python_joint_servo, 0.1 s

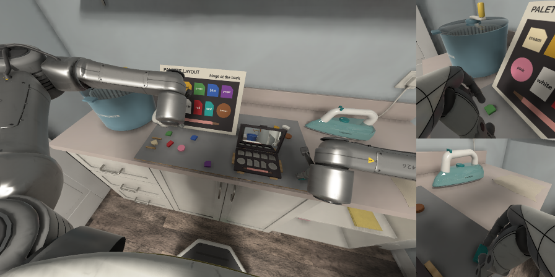R joints 58 71 -66 143 -139 109 -22, 458 -295 44, 41 15 -90, 33 -94 -1, 5, tips 17 35 122, 18 67 124, 7 47 80, -11 43 71. L joints 85 65 -79 126 -124 105 -19, 555 249 128, 45 -12 -88, -26 -97 0, 23, tips 15 -23 122, 17 -78 124, 7 -47 80, -11 -43 71. Torso joints 726. Base. Head 11 47. Camera 133 15 524, 67 13 -73, 19 -98 0
right.servo_j([1.007, 1.248, -1.151, 2.496, -2.429, 1.904, -0.382])
right.gripper.move(0.005)
right.move_thumb(0.017, 0.035, 0.122)
right.move_index(0.018, 0.067, 0.124)
right.move_middle(0.007, 0.047, 0.080)
right.move_ring(-0.011, 0.043, 0.071)
left.servo_j([1.481, 1.137, -1.380, 2.207, -2.163, 1.826, -0.336])
left.gripper.move(0.023)
left.move_thumb(0.015, -0.023, 0.122)
left.move_index(0.017, -0.078, 0.124)
left.move_middle(0.007, -0.047, 0.080)
left.move_ring(-0.011, -0.043, 0.071)
torso.move(0.726)
base.move(0.000, 0.000, 0.000)
head.move(0.195, 0.817)

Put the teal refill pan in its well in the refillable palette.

right.servo_j([1.026, 1.245, -1.180, 2.482, -2.397, 1.944, -0.313])
right.move_thumb(0.017, 0.036, 0.122)
right.move_index(0.018, 0.066, 0.124)
right.move_middle(0.007, 0.048, 0.080)
right.move_ring(-0.011, 0.043, 0.072)
left.servo_j([1.483, 1.138, -1.378, 2.207, -2.160, 1.827, -0.337])
left.gripper.move(0.024)
left.move_thumb(0.015, -0.022, 0.122)
left.move_middle(0.006, -0.047, 0.080)
torso.move(0.724)
